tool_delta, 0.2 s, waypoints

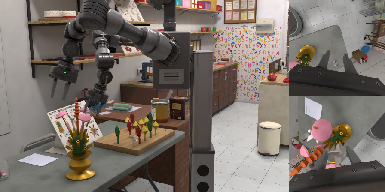R -289 424 1755, -37 93 -5, 92 38 14, 57. L -377 273 1443, -29 95 -14, -84 -32 -45, 41. Base. Camera 769, 0 19 98, 100 2 0

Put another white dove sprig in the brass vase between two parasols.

R501503504501499500490 L500500500 B500500500
